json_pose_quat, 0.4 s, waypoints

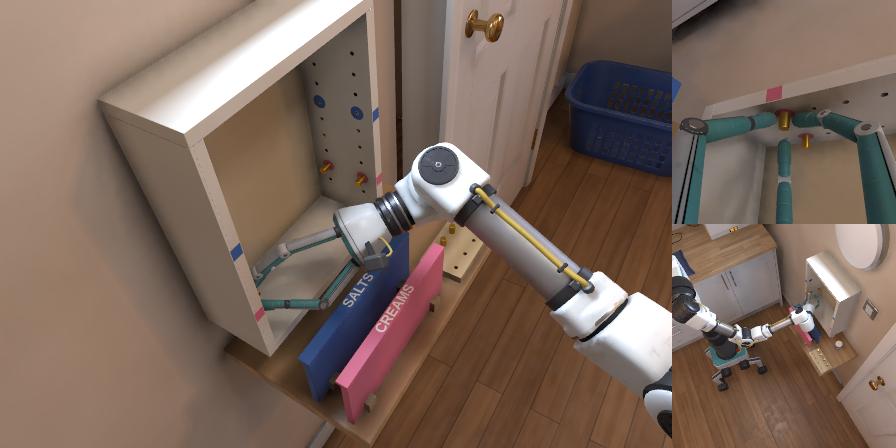R 723 -141 194, 52 79 -32, 74 -23 63, 24, tips 0 -17 199, 13 10 199, -19 12 200. Base. Camera 326 82 759, 49 -49 -72, -77 -62 -10
{"arm": {"position": [0.723, -0.141, 0.194], "rotation": [0.078, -0.531, -0.616, -0.577], "gripper": 0.024, "thumb": [0.000, -0.017, 0.199], "index": [0.013, 0.010, 0.199], "middle": [-0.019, 0.012, 0.200]}, "base": [0.000, 0.000, 0.000]}

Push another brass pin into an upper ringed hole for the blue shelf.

{"arm": {"position": [0.721, -0.159, 0.195], "rotation": [0.079, -0.530, -0.614, -0.580], "gripper": 0.025, "thumb": [0.000, -0.018, 0.199], "index": [0.015, 0.010, 0.199], "middle": [-0.017, 0.010, 0.200]}, "base": [0.000, -0.001, 0.000]}
